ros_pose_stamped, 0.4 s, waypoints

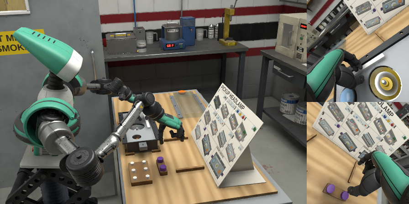R 517 -240 145, 1 1 -100, 100 0 1, 46, tips 15 5 125, 15 89 126, 6 44 75, -10 40 66, -21 39 60. L 444 99 90, 12 0 -99, -99 0 -12, 16, tips 15 -30 124, 23 -61 124, 6 -61 124, -10 -40 66, -21 -40 59. Base. Camera 293 -1270 773, 14 91 -40, 99 -16 -3
right_pose: {position: {x: 0.5175, y: -0.2402, z: 0.1452}, orientation: {x: 0.706, y: 0.708, z: 0.007, w: 0.002}}
right_gripper: {position: 0.0463}
right_thumb: {thumb_x: 0.0152, thumb_y: 0.0050, thumb_z: 0.1247}
right_index: {index_x: 0.0149, index_y: 0.0888, index_z: 0.1256}
right_middle: {middle_x: 0.0059, middle_y: 0.0438, middle_z: 0.0746}
right_ring: {ring_x: -0.0099, ring_y: 0.0402, ring_z: 0.0664}
right_little: {little_x: -0.0208, little_y: 0.0388, little_z: 0.0595}
left_pose: {position: {x: 0.4439, y: 0.0990, z: 0.0897}, orientation: {x: -0.707, y: 0.705, z: -0.042, w: 0.041}}
left_gripper: {position: 0.0159}
left_thumb: {thumb_x: 0.0147, thumb_y: -0.0302, thumb_z: 0.1243}
left_index: {index_x: 0.0233, index_y: -0.0607, index_z: 0.1242}
left_middle: {middle_x: 0.0062, middle_y: -0.0615, middle_z: 0.1241}
left_ring: {ring_x: -0.0098, ring_y: -0.0403, ring_z: 0.0659}
left_little: {little_x: -0.0215, little_y: -0.0395, little_z: 0.0593}
base: {forward: 0.0000, left: 0.0000, turn_left: 0.000}

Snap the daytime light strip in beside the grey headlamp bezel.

right_pose: {position: {x: 0.5187, y: -0.2394, z: 0.1458}, orientation: {x: 0.706, y: 0.708, z: 0.007, w: 0.002}}
right_gripper: {position: 0.0472}
right_thumb: {thumb_x: 0.0151, thumb_y: 0.0047, thumb_z: 0.1247}
right_index: {index_x: 0.0150, index_y: 0.0889, index_z: 0.1256}
right_middle: {middle_x: 0.0060, middle_y: 0.0438, middle_z: 0.0747}
right_ring: {ring_x: -0.0099, ring_y: 0.0402, ring_z: 0.0666}
right_little: {little_x: -0.0208, little_y: 0.0389, little_z: 0.0587}
left_pose: {position: {x: 0.4411, y: 0.0992, z: 0.0899}, orientation: {x: -0.707, y: 0.706, z: -0.033, w: 0.032}}
left_gripper: {position: 0.0199}
left_thumb: {thumb_x: 0.0149, thumb_y: -0.0304, thumb_z: 0.1244}
left_index: {index_x: 0.0244, index_y: -0.0656, index_z: 0.1260}
left_middle: {middle_x: 0.0063, middle_y: -0.0645, middle_z: 0.1258}
left_little: {little_x: -0.0213, little_y: -0.0395, little_z: 0.0593}
base: {forward: -0.0005, left: 0.0004, turn_left: 0.000}
